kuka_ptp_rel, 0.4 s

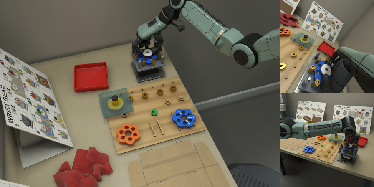R joints 19 36 65 36 -80 -57, 742 -92 930, 1 8 -100, 78 62 6, 21, tips 22 28 129, 23 83 131, 8 54 76, -14 51 68. Torso joints 720. Base. Camera 263 716 1786, 34 -53 -77, -85 -52 -2

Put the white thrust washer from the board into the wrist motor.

PTP_REL {A1 0.27, A2 1.20, A3 -2.34, A4 0.86, A5 -0.47, A6 -2.56}
GRIP(5.5)
SET_thumb({thumb_x -0.3, thumb_y -2.2, thumb_z 0.4})
SET_index({index_x -0.3, index_y 2.7, index_z 0.8})
SET_middle({middle_x 0.0, middle_y -1.3, middle_z 5.2})
SET_ring({ring_x 0.0, ring_y -1.0, ring_z 4.4})
